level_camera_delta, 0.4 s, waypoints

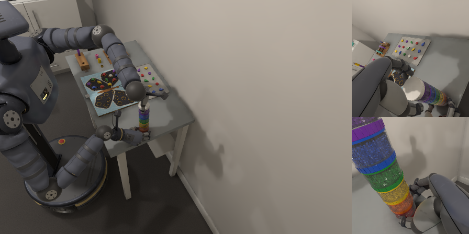R -57 1000 653, 33 64 69, 90 0 -44, 40, tips 15 17 124, 24 73 125, 6 70 126, -10 43 56, -22 42 51. L -54 799 665, 0 100 0, -5 0 -100, 61, tips 15 -9 125, 24 -84 125, 6 -84 126, -10 -40 66, -22 -39 60. Base. Camera 1021, 9 79 60, 99 -11 0

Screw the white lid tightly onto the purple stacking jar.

R500502501500500500485t503542485i497476492m500480492r500499500l500500500 L501500502500501500490t500496500i500506500m500505500l500500500 B500500500
